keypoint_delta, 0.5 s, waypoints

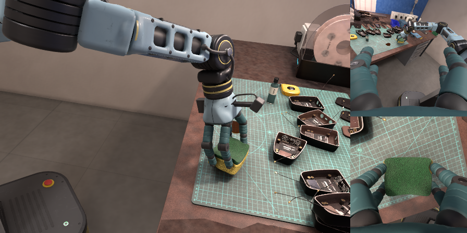R 144 422 517, 28 95 -17, -52 0 -85, 69, tips 19 -42 131, 19 43 132, -19 44 132, -19 -44 131. L -152 72 1129, 40 21 -89, -80 -39 -46, 112, tips 19 66 131, 19 -66 131, -19 -66 131, -19 66 131. Camera 469, 3 55 83, 100 -6 0

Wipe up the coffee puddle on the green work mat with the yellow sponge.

R524507554476501526538501527t500501500i500498500m500498500r500502500 L500500500500500501500500500
